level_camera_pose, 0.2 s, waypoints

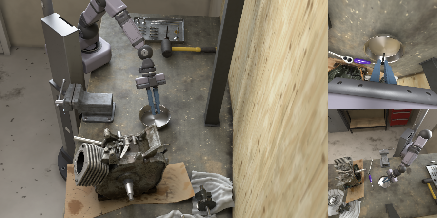R 21 1425 1340, 20 77 -61, 95 0 32, 13. Camera 1504, 3 72 69, 100 -4 0
R505856585520577439595500532013

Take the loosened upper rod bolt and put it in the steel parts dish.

R505860585520577439595500532010
